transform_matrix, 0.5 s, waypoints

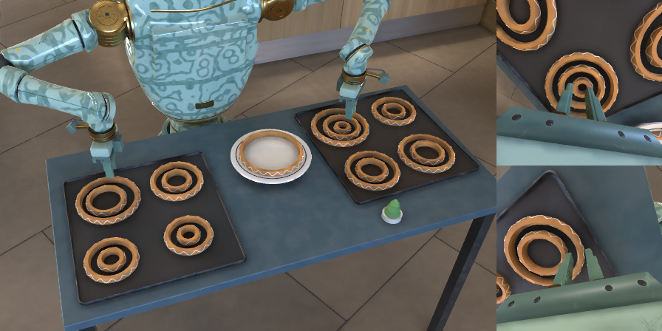R 357 -319 50, 0 0 -100, -94 35 0, 24. L 357 401 72, -1 7 -100, 72 -69 -5, 24. Base. Camera 1516 -326 1084, -69 24 -68, 32 95 0
right matrix: -0.346 -0.938 0.001 0.357 -0.938 0.346 0.002 -0.319 -0.002 0.000 -1.000 0.050; gripper: 0.024
left matrix: 0.689 0.725 -0.009 0.357 0.723 -0.687 0.069 0.401 0.044 -0.054 -0.998 0.072; gripper: 0.024
base: 0.000 0.000 0.000

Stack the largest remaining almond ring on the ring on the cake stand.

right matrix: -0.333 -0.943 0.001 0.357 -0.943 0.333 0.000 -0.319 0.000 -0.001 -1.000 0.050
left matrix: 0.699 0.714 -0.027 0.355 0.714 -0.700 -0.004 0.377 -0.022 -0.016 -1.000 0.062
